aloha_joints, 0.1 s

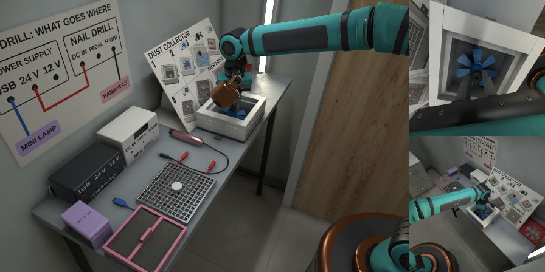R joints 24 8 100 0 72 -127, 668 -272 67, -1 0 -100, -97 -23 0, 23. Camera 564 585 621, 18 -76 -63, -97 -23 -1
[0.422, 0.142, 1.747, 0.002, 1.255, -2.223, 0.21]

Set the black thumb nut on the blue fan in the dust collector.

[0.422, 0.144, 1.753, 0.002, 1.247, -2.223, 0.00]
